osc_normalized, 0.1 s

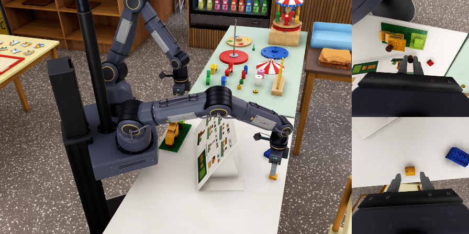R 593 -393 53, -1 1 -100, 65 76 0, 52. L 341 39 190, 1 1 -100, 58 82 1, 15. Base. Camera -112 -1301 1118, 24 78 -58, 94 -33 -5

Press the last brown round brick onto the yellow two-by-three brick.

[0.000, 0.000, 0.000, 0.000, 0.000, 0.000, 0.06, -0.120, -0.036, 0.051, 0.001, 0.001, -0.038, 1.00, 0.000, 0.000, 0.000]
